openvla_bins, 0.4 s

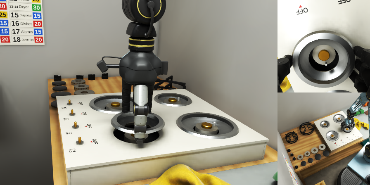R -1 68 682, -4 95 31, -5 -31 95, 130, tips 0 -78 177, 30 70 179, 0 76 178, -30 69 179. Camera 365, 4 -95 -30

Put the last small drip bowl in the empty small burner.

127 137 131 128 129 126 195 128 120 127 128 131 128 128 136 126 128 131 128
